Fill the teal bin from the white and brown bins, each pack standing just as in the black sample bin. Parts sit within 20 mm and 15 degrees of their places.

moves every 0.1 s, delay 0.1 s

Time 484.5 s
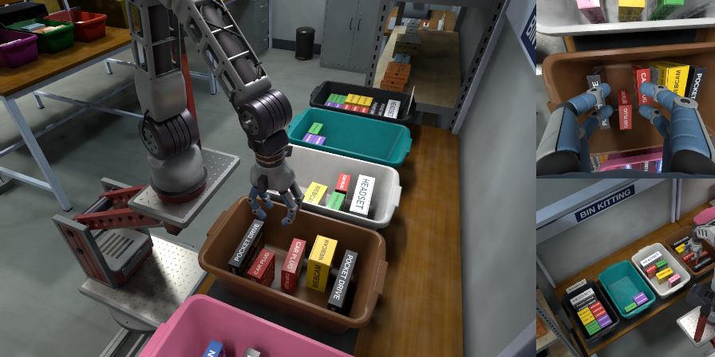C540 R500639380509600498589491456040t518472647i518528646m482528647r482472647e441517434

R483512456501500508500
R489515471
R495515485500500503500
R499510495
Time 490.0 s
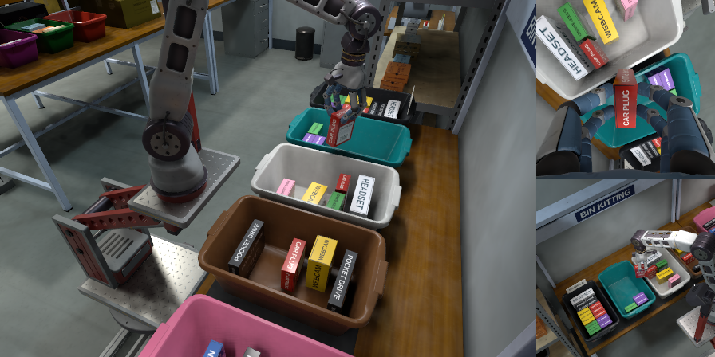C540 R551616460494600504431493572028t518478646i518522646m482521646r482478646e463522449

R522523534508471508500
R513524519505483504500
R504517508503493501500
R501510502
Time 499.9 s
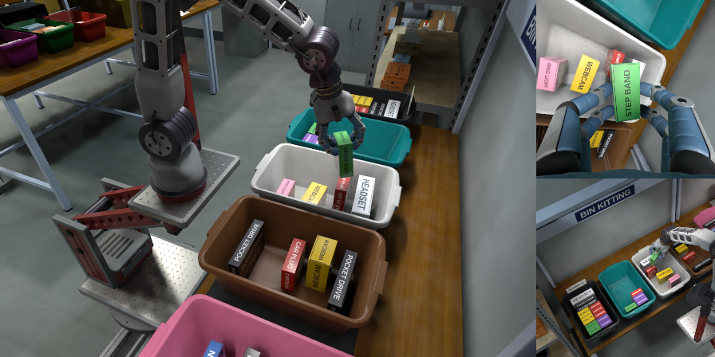C540 R546618426535594503593465511032t518476646i518524646m482524646r482476646e442517442

R512498551482454497500
R512499550482454500500
R513499550484454503500
R513499550485455506500
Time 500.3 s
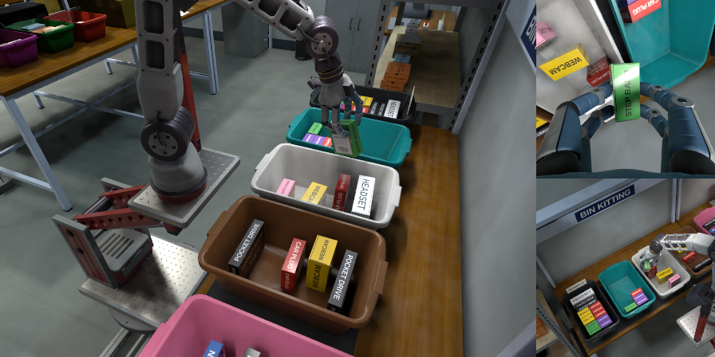C540 R551618447536593502564474572032t518476646i518524646m482524646r482476646e443517445

R513500549486455509500
R513500548488454512500
R514501547492454515500
R514501547494455517500
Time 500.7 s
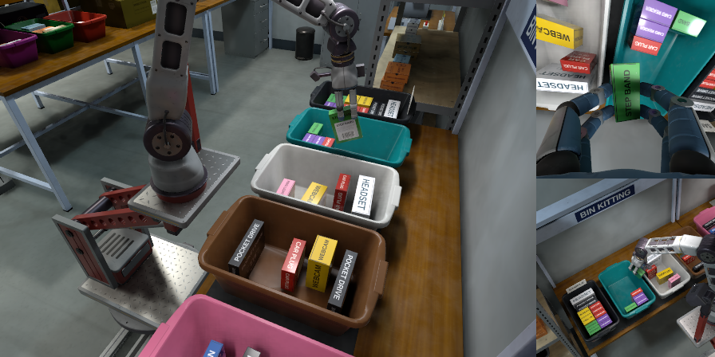C540 R556617467520598503507495600032t518476646i518524646m482524646r482476646e455519450

R514502545498456519500
R513502544501456521500
R514504543505457522500
R513506543508458523500
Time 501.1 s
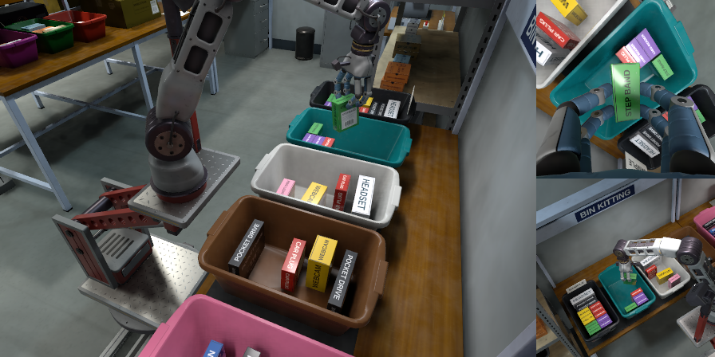C540 R561618485489599504448491585032t518476646i518524646m482524646r482476646e477528458

R512514539511462523500
R511521535512467521500
R507524524509478514500
R504521512505489507500
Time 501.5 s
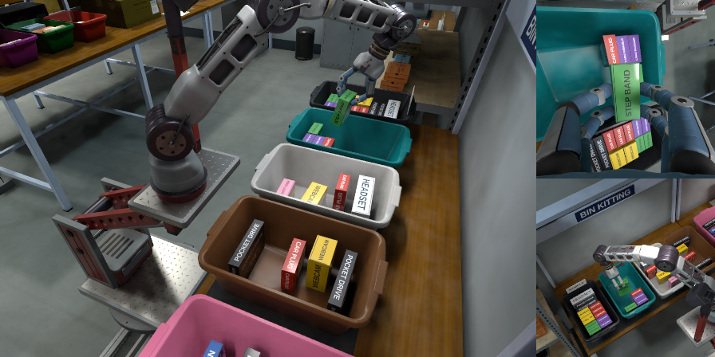C540 R565624501457590504421460547032t518476646i518524646m482524646r482476646e501548469

R501513503502496502500
R501507501501499501500
R500502500
hold
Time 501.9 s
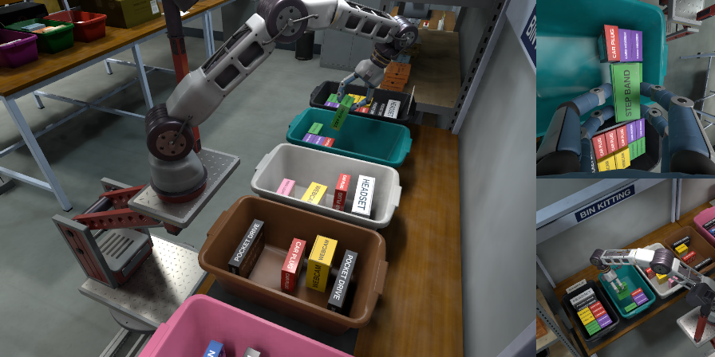C540 R565629503453588504420456541032t518476646i518524646m482524646r482476646e506555472

hold
hold
R497508501
R494518503
R490528505
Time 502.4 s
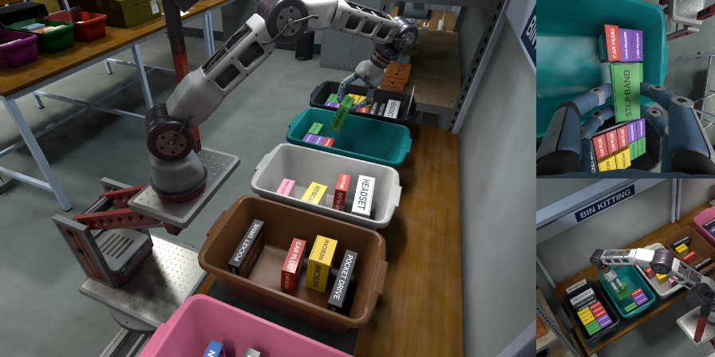C540 R565630503454588504420456541032t518476646i518524646m482524646r482476646e506555472

R488534506
R487537506
R488537505
R490536504
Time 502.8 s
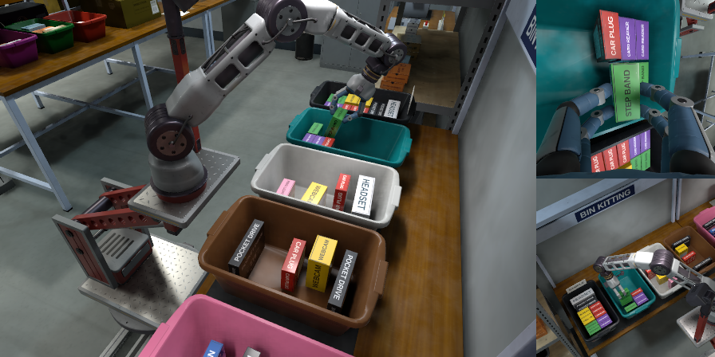C540 R560644505453588504420456541032t518476646i518524646m482524646r482476646e506555473

R493533502
R495526501
R497517501
R497512501
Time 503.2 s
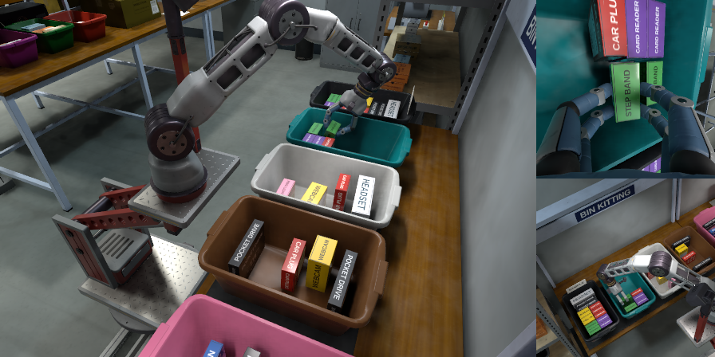C540 R557657506453588504420456541032t518476646i518524646m482524646r482476646e508558475

R498509501
R499505500
R500502500
hold
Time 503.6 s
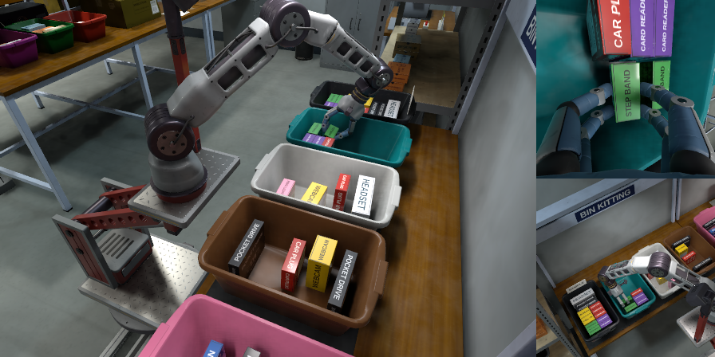C540 R556661507453588504420456541032t518476646i518524646m482524646r482476646e508559476

hold
Rt500505499i500494499m500494499r500506499
Rt500500501i500499500m500499500r500501500
Rt500499500i500501500m500501500r500499500
hold
Rt500499500i500501500m500501500r500499500
Rt500499500r500499500
Rt500497500i500502500m500502500r500497500
hold
Rr500498500
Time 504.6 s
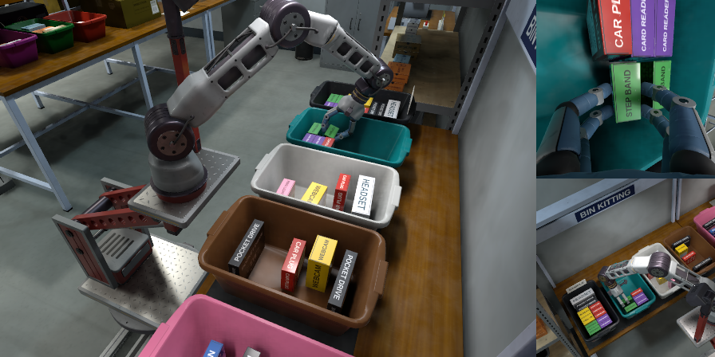C540 R556661506453588504420456541037t518474647i518527647m482526646r482474646e508559476

hold
R500498500m500501500
R501493499
R501489499
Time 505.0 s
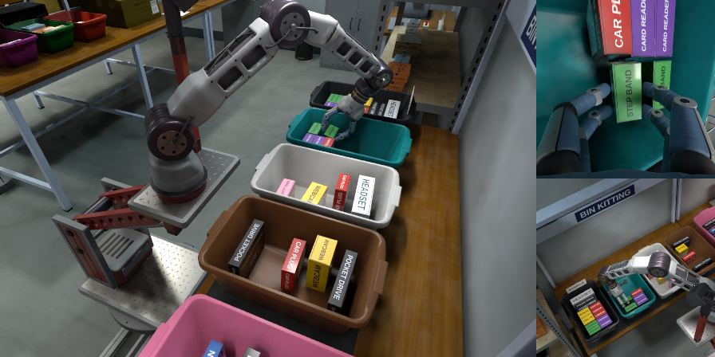C540 R556661506453588504420456541040t518472647i518528647m482528646r482472646e508559476

R501487499
R501482499
R500472496499502498500
R497464486496508495500
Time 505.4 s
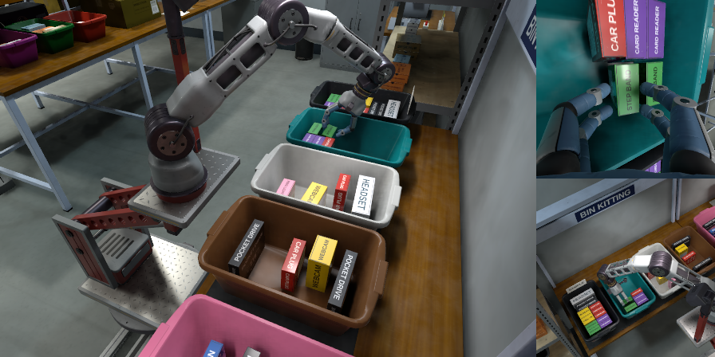C540 R557656506453588504420456541040t518472647i518528647m482528647r482472646e507557475

R493460472492517490500
R490466457489526484500
R486478447488533480500
R485490440490537479500
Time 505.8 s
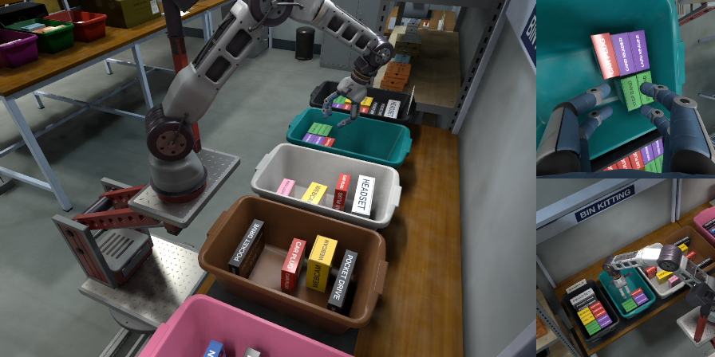C540 R555641496467594504426472562040t518472647i518528647m482528647r482472646e494541467

R486496438492539480500
R486498438494540481500
R486499439497541482500
R486498438500541484500
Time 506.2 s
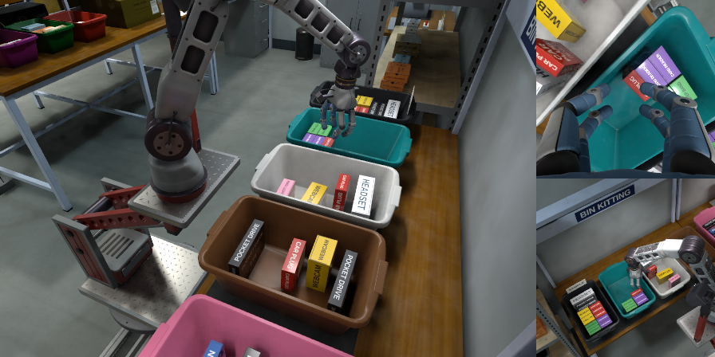C540 R549639471497600502466497594040t518472647i518528647m482528647r482472646e472526454

R486499438502540485500
R486500438504540487500
R486500438505540489500
R488500438507539491500
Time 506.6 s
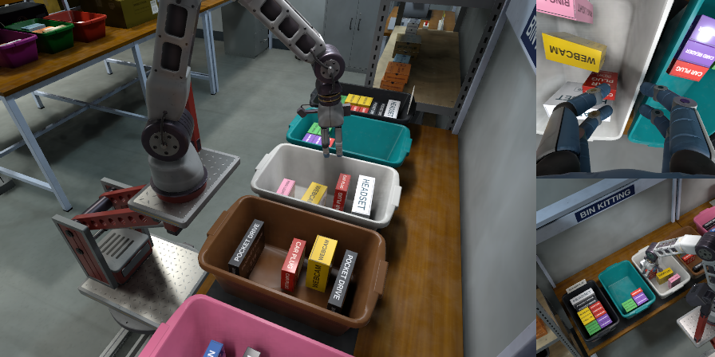C540 R544638445519598500523496597040t518472647i518528647m482528647r482472646e456520446

R487500438508539492500
R487501438509539494500
R487501438509539496500
R489501438509538497500
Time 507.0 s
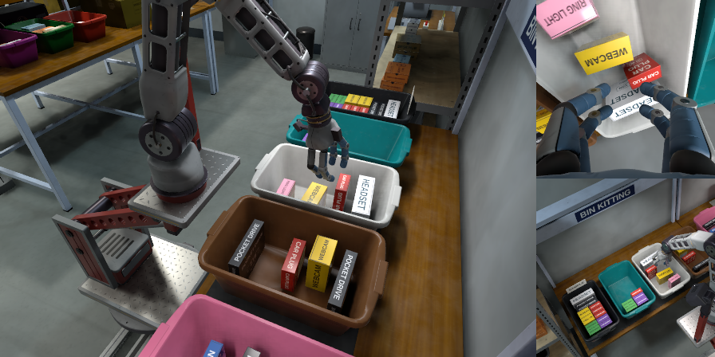C540 R538638420530595497570480569040t518472647i518528647m482528647r482472646e449518440

R488501438510538499500
R488502438510539501500
R489502439509539502500
R489505442508537503500
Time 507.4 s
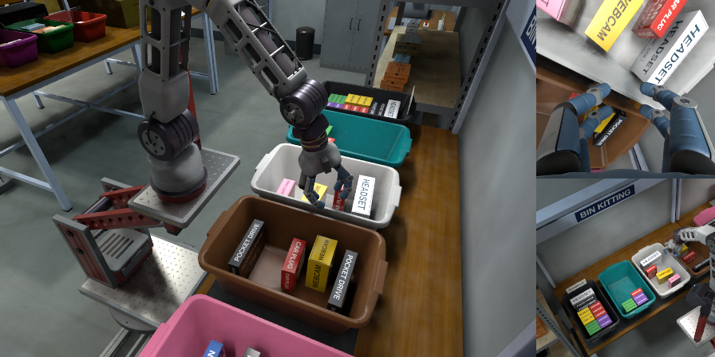C540 R533639394529595495594472519040t518472647i518528647m482528647r482472646e451519433

R490509446507534503500
R492513456505527503500
R495515472502518502500
R498513487500509501500
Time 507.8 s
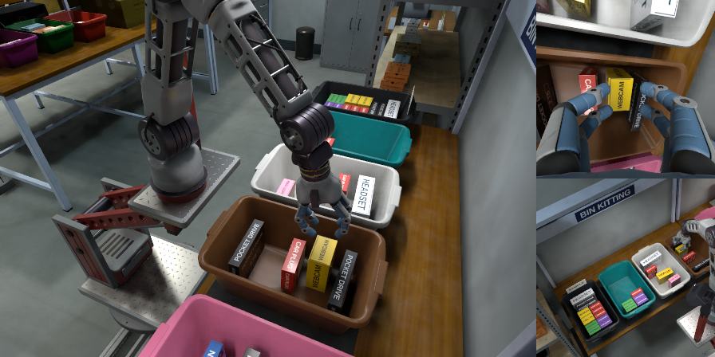C540 R529642372522597493593477470040t518472647i518528647m482528647r482472646e457522423

R499509496
R500504499
R500502500500500500500
hold
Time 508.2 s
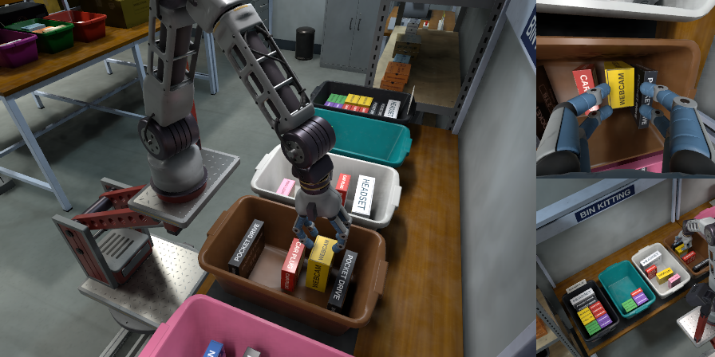C540 R528646369521597491590477463040t518472647i518528647m482528647r482472646e459524420

hold
hold
R500502500t500497500i500504500m500503500r500497500
R500504500t500493500i500507500m500507500r500493500
R500506500t500491500i500509500m500509500r500491500
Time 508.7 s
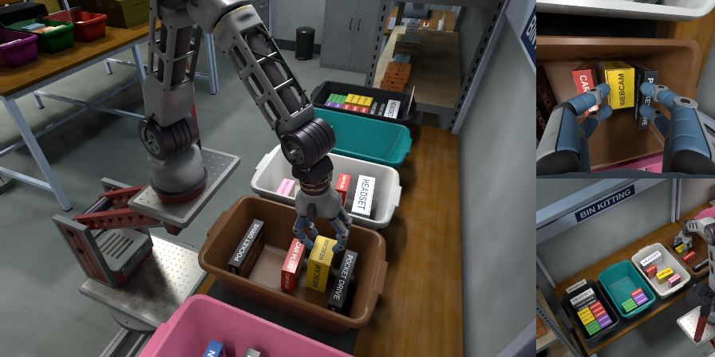C540 R528647369521597491590477463043t518470647i518529647m482529647r482471646e460524420

R500505501
R500505501
R500506500
R500511500
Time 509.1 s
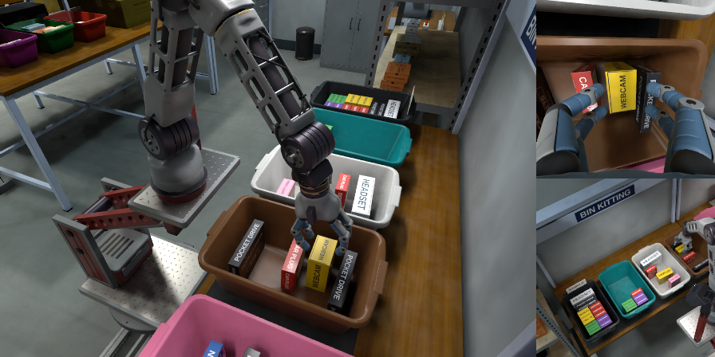C540 R528649369521597491590478463058t518463647i518537647m482537646r482463646e461524419

R500515500
R500515500
R500514500
R500511500
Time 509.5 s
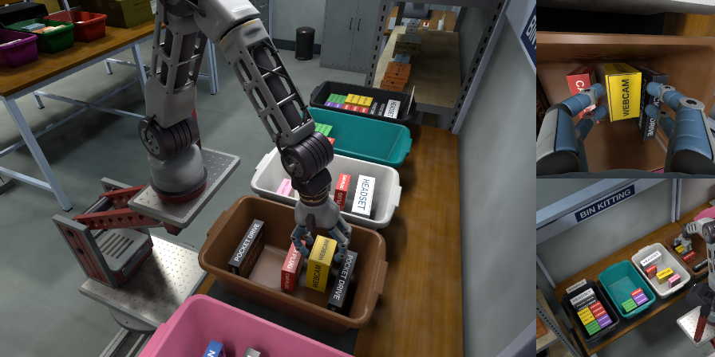C540 R528654369521597491590477463059t518462647i518537647m482537646r482463646e463526417

R500509500
R500505500
hold
hold
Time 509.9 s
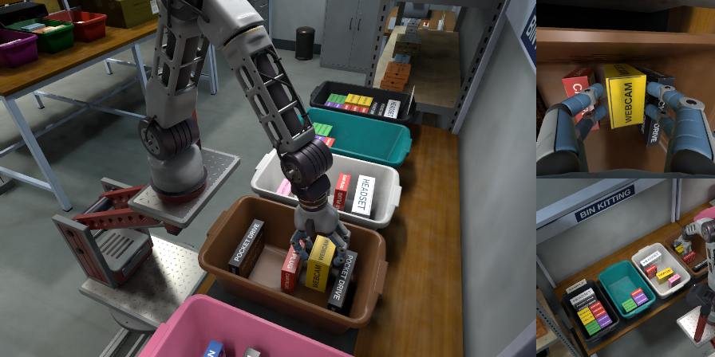C540 R528658369521597491590477463059t518462647i518537647m482537646r482463646e465527415

R500500500
Rt500502500i500498500m500498500r500502500
Rt500505500i500495500m500495500r500505500
Rt500505500
Rt500505500i500495500m500495500r500505500
Rt500505500i500495500m500495500r500505500
Rt500501500i500499500m500499500r500501500
Rt500503499i500494499m500495499r500505499
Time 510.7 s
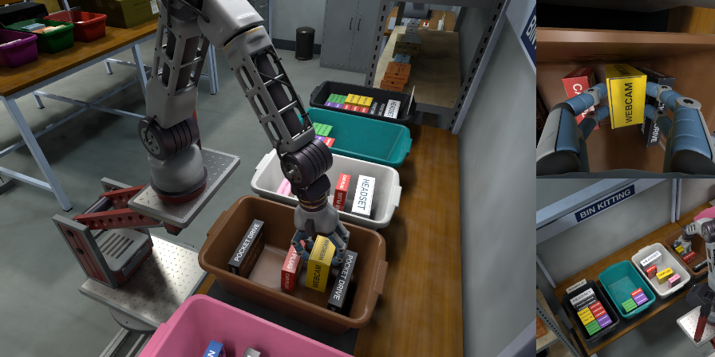C540 R528658369521597491590477463049t518468647i518533647m482533647r482468647e465527415

Rt500507498i500489497m500489498r500510498
R500498500t500510497i500485496m500485496r500514497
R500490500t500510498i500486497m500486497
R500478500m500488497
R500462500i500488498
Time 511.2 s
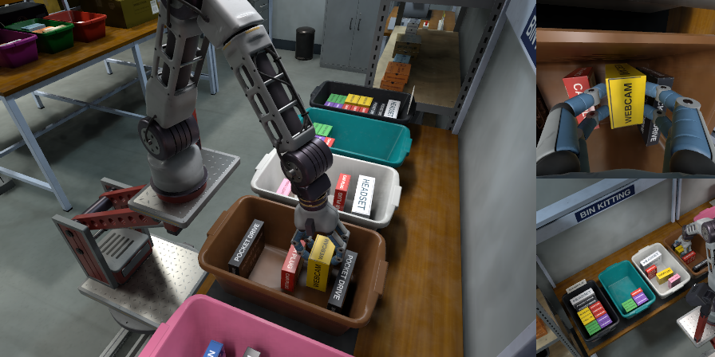C540 R528656369521597491590478463046t518469646i518531646m482531646r482468646e465527416

R500450500
R501441501
R502439505500497500500
R505441516498490499500
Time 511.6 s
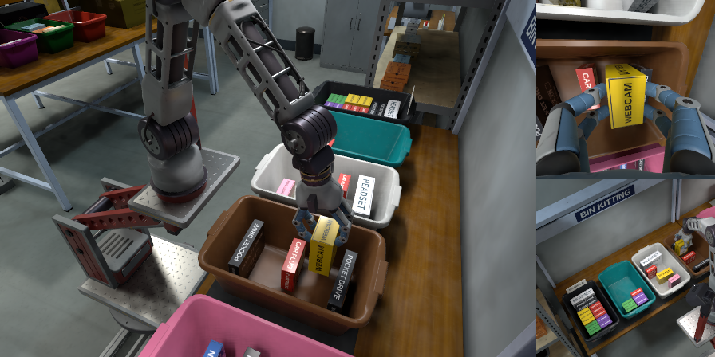C540 R528638369521597491590477463046t518469646i518531646m482531646r482469646e456522424

R508448528496481499500
R513464542494472498500
R516481552492465497500
R517492559490461497500
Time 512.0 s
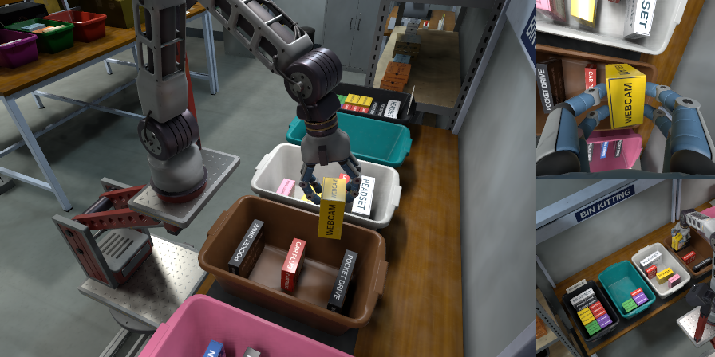C540 R532617379525597491596475487046t518469646i518531646m482531646r482469646e445518434

R517496561489460498500
R518498561489459500500
R519499561490460501500
R519499560490460502500
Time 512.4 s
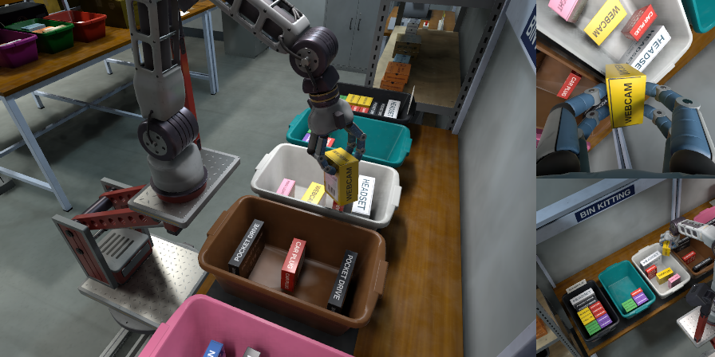C540 R539614404531595493586475544046t518469646i518531646m482531646r482469646e440517441

R519499561490460504500
R519499560491460505500
R519499560492460506500
R519500560493459508500
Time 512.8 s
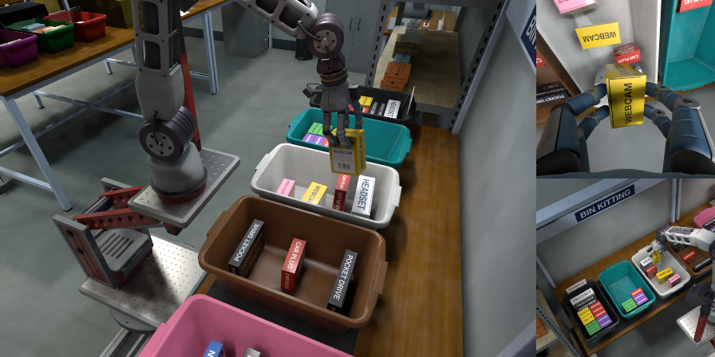C540 R547614429529596496549489587046t518469646i518531646m482531646r482469646e443517444

R520501561494459509500
R520501561496459510500
R520500560497458511500
R520501560500458513500
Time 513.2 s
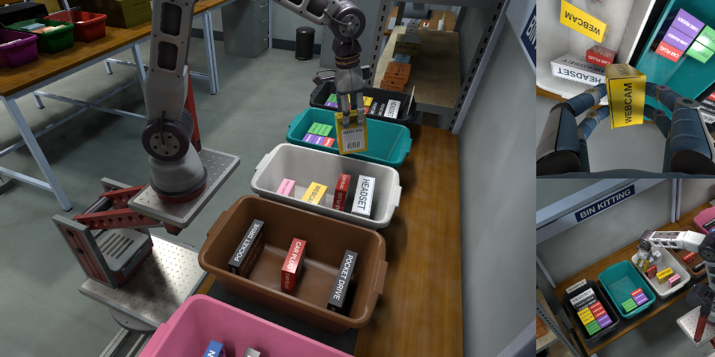C540 R555614454517598501493500600046t518469646i518531646m482531646r482469646e456520448

R520502560502458514500
R520503560505458514500
R520505558507459514500
R518513552509463513500
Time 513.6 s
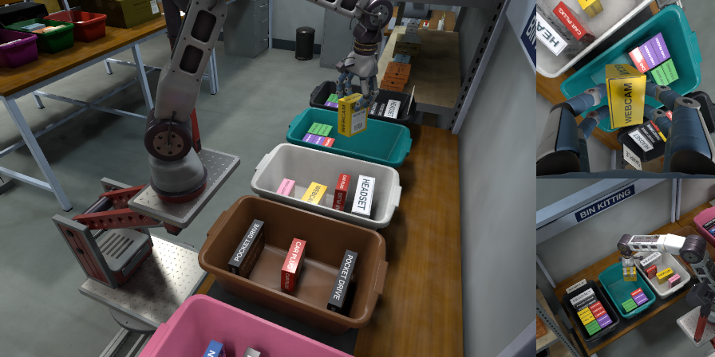C540 R563615479495600507438492578046t518469646i518531646m482531646r482469646e476528456

R515521544509469511500
R510523528507480507500
R505521514504490504500
R501513504
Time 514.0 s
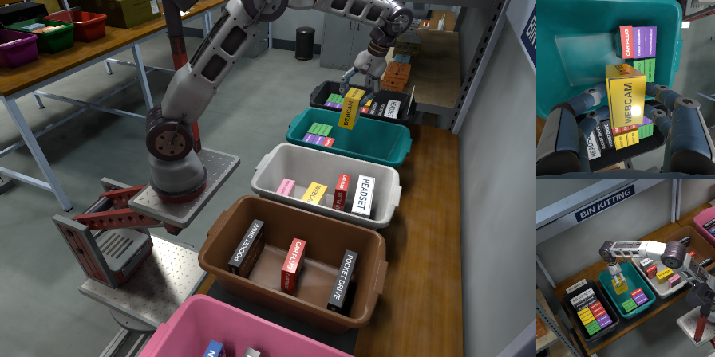C540 R569622497475596511414473543046t518469646i518531646m482531646r482469646e495542465

R501507501
R500502499
hold
hold
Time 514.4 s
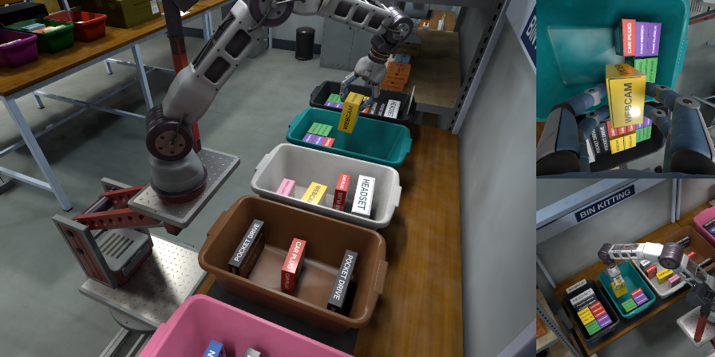C540 R569626498474596512413471540046t518469646i518531646m482531646r482469646e497543466

hold
R498508501
R495518502501500501500
R492528503
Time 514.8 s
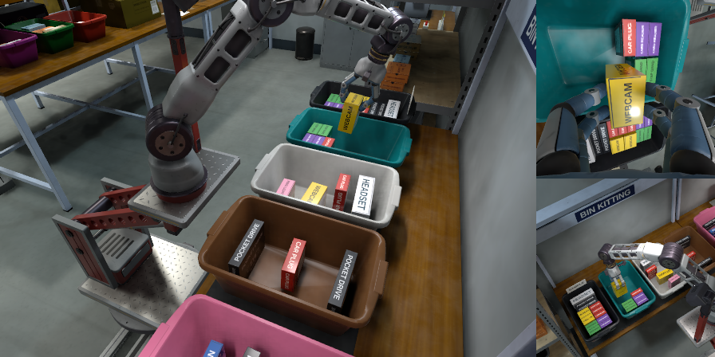C540 R569627498474596512413471541046t518469646i518531646m482531646r482469646e497543466

R491534502501500502500
R490537503
R491538502
R492535502500500501500
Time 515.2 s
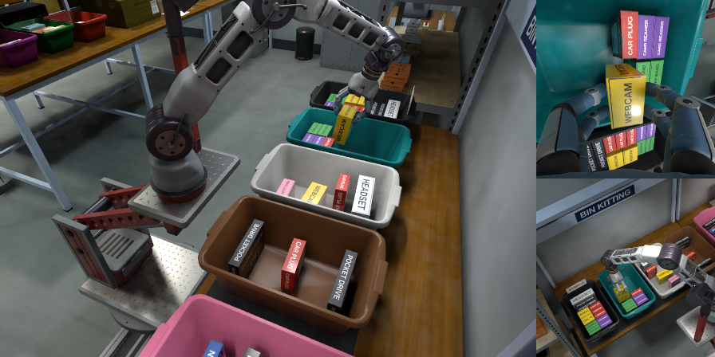C540 R565641499472595513414469540046t518469646i518531646m482531646r482469646e499545467

R495532501
R497525501
R498517501
R499512500
